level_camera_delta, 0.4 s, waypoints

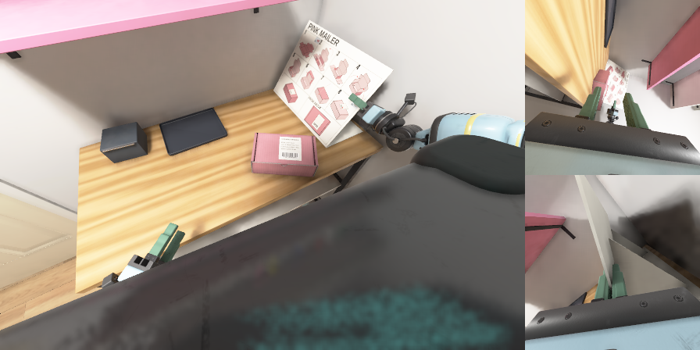R 311 389 559, -46 0 89, 77 50 40, 3. L -211 454 123, 30 8 95, 1 -100 8, 40. Base. Camera 1354, 0 84 54, 100 0 0

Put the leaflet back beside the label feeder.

R495400494501495501497 L500500500 B500500500
